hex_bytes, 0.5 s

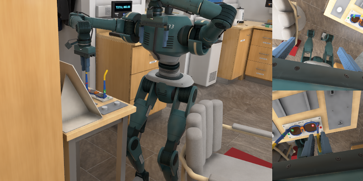R -232 431 1398, 3 100 4, -75 0 66, 17. L 89 259 1304, 0 100 0, -85 0 53, 110. Base. Camera 564, 2 36 93, 100 -5 0

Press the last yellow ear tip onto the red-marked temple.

7C47DF60D8008008007B1800800800800800800000800800800
